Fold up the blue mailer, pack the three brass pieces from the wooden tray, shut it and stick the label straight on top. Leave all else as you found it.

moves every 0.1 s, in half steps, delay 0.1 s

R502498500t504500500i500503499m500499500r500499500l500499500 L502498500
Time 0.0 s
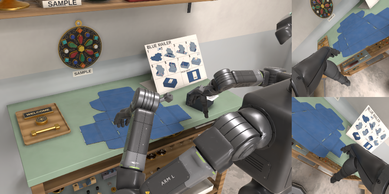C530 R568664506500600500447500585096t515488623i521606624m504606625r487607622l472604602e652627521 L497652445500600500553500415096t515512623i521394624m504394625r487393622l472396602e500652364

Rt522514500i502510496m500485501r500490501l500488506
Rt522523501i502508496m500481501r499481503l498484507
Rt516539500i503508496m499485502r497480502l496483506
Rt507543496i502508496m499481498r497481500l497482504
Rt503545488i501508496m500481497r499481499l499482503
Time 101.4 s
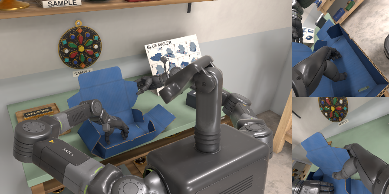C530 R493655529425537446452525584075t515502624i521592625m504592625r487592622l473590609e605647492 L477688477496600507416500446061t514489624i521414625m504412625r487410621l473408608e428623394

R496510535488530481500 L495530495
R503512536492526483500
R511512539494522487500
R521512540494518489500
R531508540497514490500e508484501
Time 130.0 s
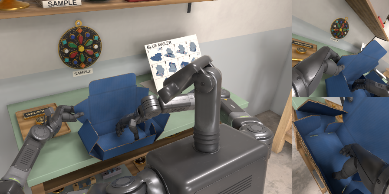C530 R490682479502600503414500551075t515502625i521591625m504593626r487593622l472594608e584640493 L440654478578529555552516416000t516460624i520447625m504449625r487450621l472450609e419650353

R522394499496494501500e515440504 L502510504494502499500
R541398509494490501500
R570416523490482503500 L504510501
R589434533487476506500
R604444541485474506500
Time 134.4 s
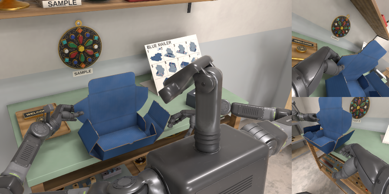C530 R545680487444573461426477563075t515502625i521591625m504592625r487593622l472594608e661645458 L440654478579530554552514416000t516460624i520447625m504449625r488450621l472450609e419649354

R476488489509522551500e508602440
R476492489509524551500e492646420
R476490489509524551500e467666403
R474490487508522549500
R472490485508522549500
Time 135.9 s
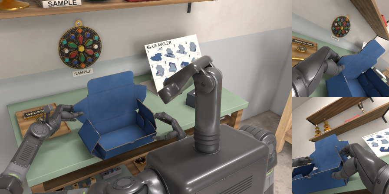C530 R518672481401507508500429571076t515501624i521592625m504592625r487593622l472594608e616711410 L440654478579530554552514416000t516460624i520447625m504449625r488451621l472450609e419649354

hold
Ri499500500
Rt500502500
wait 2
R500500502
Ri501500501
R500500502
R500500502i501499500
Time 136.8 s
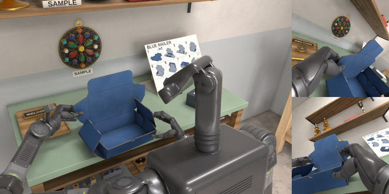C530 R518671482401508508500429571075t515502624i521593626m504592625r487593622l472594608e616711410 L440654478579530554552514416000t516460624i520447625m504449625r488451621l472450609e419649354

hold
Ri500499500 Lt496479490m500506497r500501500
Ri500499500
R498498500501498496500t501505500i500498500m500499500r500495500l500495502
R496496501504492487500t501508500i500496500m500498500r500494500
R492492501508486481500t500508500i500496500m500497500
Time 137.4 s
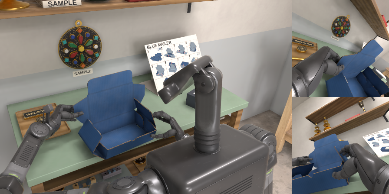C530 R517671482401511506496428570071t515505624i521591625m504591625r487589622l472590609e621709416 L440654478579530554552514416000t515460623i519447625m503449624r488450621l472450609e419649354

R492490501509484477500t500507500i500495500m500497500r500496500l500497500
R492492499511480472500t500506500i500495500m500496500r500496500l500496500
R492494499514474468500t500505500i500495500m500496500r500496500l500496500
R490496501514470466500t500505500i500495500m500496500r500496500l500497500
R486496500514466466500t499505500m500497500r500496500l500497500
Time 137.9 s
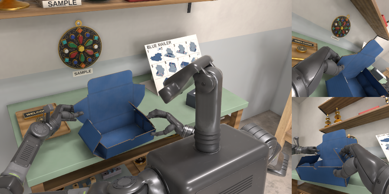C530 R515671482407534489466426559058t516511624i521584625m504585625r488582622l472584610e642682455 L440654478579530554552514416000t515460623i519447625m503449624r488451621l472450609e419649354

R486500498512466466500t499504500m500497500l500497500
R487502496510468466500t500503500r500497500
R489504495504476471500t500501500r500499500
R491506495501486478500t500499500r500499500
R496506497t500495500i500506500m500504500r500504500l500501500
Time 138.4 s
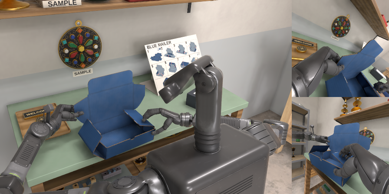C530 R513672481421556474439434544053t515514624i521582625m504583625r487581622l472581610e642664470 L440654478579530554552514416000t515460623i519447625m503449624r488451621l472450609e419649354

R498504496t500492500m500506500r500508500l500511499
Rt500495500i500503500m500503500r500505500l500508500
Rt500495500i500502500m500503500r500506500l501504500
Rm500502500l501502499
Rm500502500r499503500
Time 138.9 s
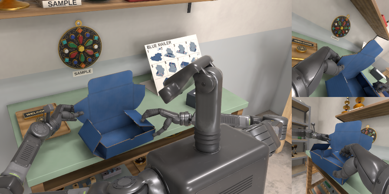C530 R513673481423558473436436543068t515506625i521588625m504589625r488591622l473589609e642660472 L440654478579530554552514416000t515460623i519447625m503449624r488451621l472450609e419649354

R500498500500500500500i500501500r499500500 L500498500500500500500
Rt500499500m500501501r500499500l499503499
hold
hold
Rm500499500r500499500
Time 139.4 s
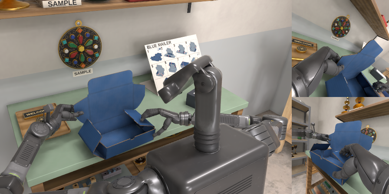C530 R513672481423558473437436543070t515504625i521589625m504591626r488591621l473590609e642660472 L440654479579530554552514416000t515460623i519447625m503449624r488450621l472450609e419649354

hold
R498500496500500498500
R494500497499500496500m500498500 Lt498480491i501513494m501505498r500502499
R494500499
Li500512495
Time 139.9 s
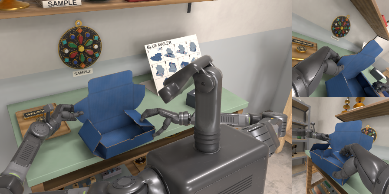C530 R512672481424559474436437543070t515504625i521589625m504590625r488590621l473590609e641658473 L440654478579530554552513416000t515460623i521447625m504449625r487451621l472450609e419649354

Li498510496
L502498498
Rm499499500
Rr500499501 Li500512495
R498500500500498498500t500501500i500498500r500499500l500499500
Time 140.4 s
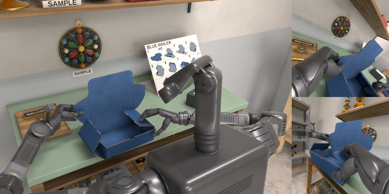C530 R512672481424559474436437543070t515504625i521589625m504590625r488590622l473590609e641657474 L440654478579530554552514416000t515460623i521447625m504449625r487451621l472450609e419649354

R494502503505490495500t500504500i500495500m500499500l500496500
R493504507509480493500m501500500r499500500l499497500 Li498510495m501506497
R491506509511474491500t500504500i500496500m500501500r500501500l499500499
R491504509512472486500t500501500i500499500m500499500r500499500l499501498
R489506506514476480500t499506500i500498500m500497500
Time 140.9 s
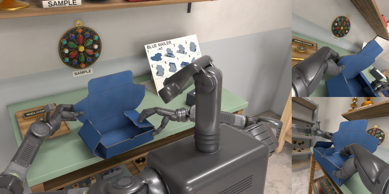C530 R511673482431565468428438530064t517507625i521584625m504590625r488592621l473583611e637664473 L440654478579530554552513416000t515460623i521446625m504449625r487451621l472450609e419649354

R488506504513480474500i500498500
R492506501509488479500
R496502501504494487500t498506500i500496500m500496500l500497500
Rt498507500i500496500r500498501
Rt498508499i500496500m500496500l500497500
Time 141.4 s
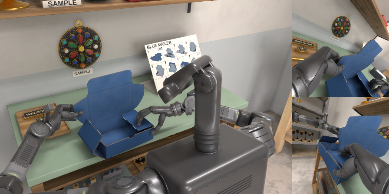C530 R509675483445576466416448517055t517513625i521579625m504586625r488590621l473582609e630662479 L440654478579530554552514416000t515460623i521446625m505449625r487451621l472450609e419649354

Rt499508499i500496500m500495500
Ri500496500m500495500r500499500
Rm500495500l500498501
R502498500t499504500m500495500
Rt499503500
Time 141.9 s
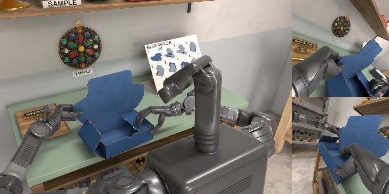C530 R509675483445576466416448517047t517516624i521575625m504582626r488589622l473581609e630662479 L440654478579530554552514416000t515460623i521446625m505449625r487451621l472450609e419649354

Rt499502500l499501500
Rt499501500i500501500m500498500
hold
R502498500500500498500t500501500m500499500l500499500
R502498500501500494500t500500499m500501500
R502498500501500492500t500499500r500501500l501500500
R502498500501498492500t500498500i500502500m500502500r500503500l500502500
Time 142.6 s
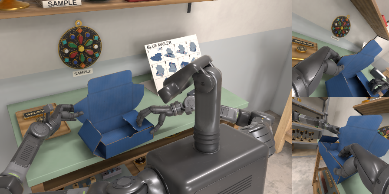C530 R510675483447578466415450516048t517516624i521575625m505582626r488589622l472581609e630660479 L440654478579530554552514416000t515460623i521446625m505449625r487451621l472450609e419649354

R504498499501498492500t500497500i500503500m500503500r500504500
R504498499503498492500t499495500i500505500m500505500r500505500l500505500
R506498499503498492500t498488500i500513500m499510500r500509500l500509499 Lt499480491i499511495
R506496499503498490500t498484500i500517500m499516499r500514500l500512497
R506496499503496490500t499489500m499515499r500509500
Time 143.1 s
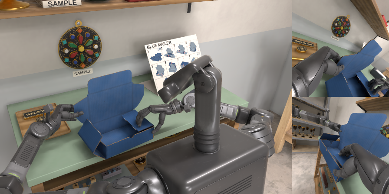C530 R510675483453582467412455514062t516509624i521582626m505589626r488596622l473589609e629659481 L440654478579530554552513416000t515460623i521446624m505449625r487451621l472450609e419649354

R506496499505494489500m499511499r500503499
R508498501507492489500r500498500
R508498501509490491500m499500500r500497500
R506498503511486493500m500496501
R505500505513482494500m500494501
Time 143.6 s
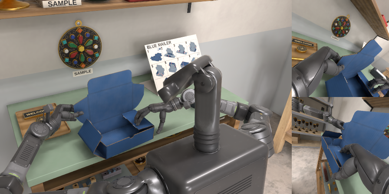C530 R512675484463587469408463506087t515498624i521595626m503605624r488605621l473597606e627656483 L440654478579530554552514416000t515460623i521446624m505449625r487451621l472450609e419649354

R503500508516480496500m501493501r500497501
R503502508516478498500m501493500
R503500506512484500500m500493500r499500500
Rr500501500
Rr500499500
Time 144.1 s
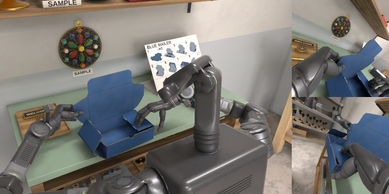C530 R513675486468591474407464488084t515498624i521595626m504599625r487602622l473597606e623656484 L440654478579530554552513416000t515460623i521446624m505449625r487451621l472450609e419649354

Rm500496501r500498500
Rr500496500
R500500500502496500500t500504500i500496500m500494500l500496502
R499498504506484501500t500505500m500495500r500496500
R495498509513474504500i500496500m500495500r500496500l500496502
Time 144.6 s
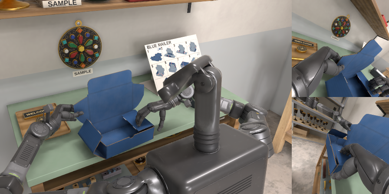C530 R513675486468591474408464487082t515499624i521594626m504597625r488599622l473596607e623657484 L440654478579530554552514416000t515460623i521446624m505449625r487451621l472450609e419649354

R496500513515470508500t500504500i500496500m500495500r500496500l500496501
R495502511513472510500t500504500i500496500m500495500r500496500l500496501
R495502511512472513500t500504500i500496500m500495500r500496500l500495500
R495502509510472515500t500504500i500496500m500495500r500496500l499499499
R495504509510472515500t499504500i500495500m500495500r500496500l499501499
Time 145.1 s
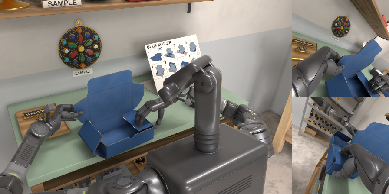C530 R511675489467591476418460460068t515506624i521587625m504591625r488592622l474584611e615660486 L440654478579530554552514416000t515460623i521446624m505449625r487451621l472450609e419649354

R497504506506476515500t500504500m500495500r500495500l499503498
R499504504500486512500t500504500i500495500m500495500r500495500l499503498
R500506502495496511500t500504500i499500500m499500500r500495500l499503498
R500506498493500509500t500504500i500501500r500495500l499508498
R500508498t500504500i500501500r500495500
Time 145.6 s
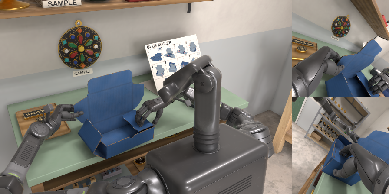C530 R510676490460587473429451449059t515512625i521585625m504587625r488585622l474583611e612664485 L440654478579530554552514416000t515460623i521446624m505449625r487451621l472450609e419649354

R500508498503500496500t500504500m500501500r500495500e499492504
R500510498510500487500t500504500r500495500
R499512496516500480500r500500499 Lt499480492i499511496m500507497r501503499
R499514496517500476500t500499500r500501500
R498514496519500473500t500505499i500496500m500498500r500501500
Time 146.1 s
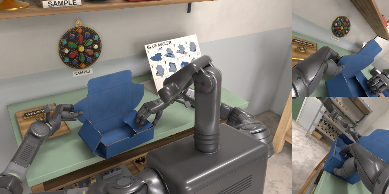C530 R510679490467592478426460446055t515517625i521586625m504588625r488581621l473590609e610661487 L440654478579530554552514416000t515460624i520446625m504449625r488451621l472450609e419649354

R498516496520500471500r500499500
R500516498519502473500t500505499i500495500m500497500r500499500
R502516500519502475500t500504500i500496500m500497500
R502516500517500478500t500504500i500496500r500499500
R502514500516500480500i500496500m500498500
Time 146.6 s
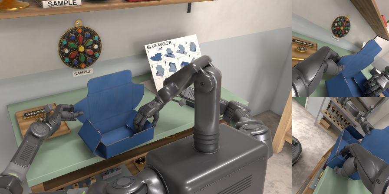C530 R510684490488599494419487442046t515523624i521583625m504584625r488581621l473591609e605655489 L440654478579530554552514416000t515460624i520446625m504449625r488451621l472450609e419649354

R502512500512500482500t500503500i500495500m500497500
R504510501510500485500r500499500
R504508501510500487500t500503500i500496500m500498500
R506506501509500489500i500496500m500498500
R506504501507500493500t500503500i500496500m500498500
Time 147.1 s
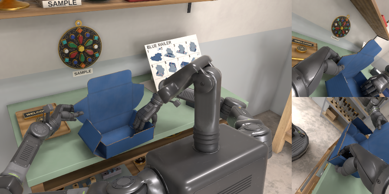C530 R511687491502600503419504442038t516527624i521579625m504581625r488580621l473591609e601652491 L440654478579530554552514416000t515460624i520446625m504449625r488451621l472450609e419649354

R506502501503500496500i500496500m500497500r500499500
Rt500502500i500496500
Rt500502500i500496500m500497500
R502498500t500502500i500496500
Rt500503499i500495499m500498499r500499500 L502498500
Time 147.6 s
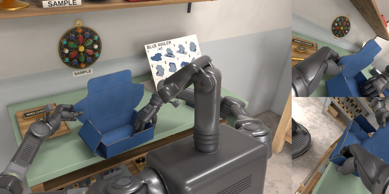C530 R512687491505600505419507442031t516530624i521576625m504577625r488579621l473591609e601652491 L440654478579530554552514416000t515460624i520446625m504449625r488451621l472450609e419649354

Rt500503499m500498500
Rt500504499i500495499m500498500
Rt500505499m500498500r500499500
Rt500506499i500495500
Rt500507498i500494500m500498500r500499500
R504498501498500498500t500508497i500493499m500497499r500499500
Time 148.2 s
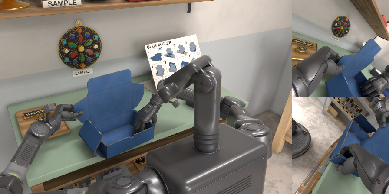C530 R512687492505600505419507442028t516532624i521574625m504575625r488578621l473591609e601652491 L440654478579530554552514416000t515460624i520446625m504449625r488452621l472450609e419649354

Rt501510497i500492498m500496499r500498500l500499500
R504500503t501511497
R504500501t501512497i500492499r500498500
Ri500492499r500498500l500498501
R504498499t501513496i500490499m500496500r500498500
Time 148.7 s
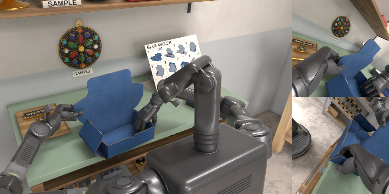C530 R513687492506600504419507442025t516533623i521573625m504574625r488575621l473589609e601652491 L440654478579530554552513416000t515460624i520446625m504449625r488452621l472450609e419649354

Rt501514495i499489498m500495499r500498500
Rt502515495r500498500l500501500 Lt499480491i500512495m500506497
Rt502517494i499488497m500494498r500497500
hold
Rt502519493i500487497r500497499
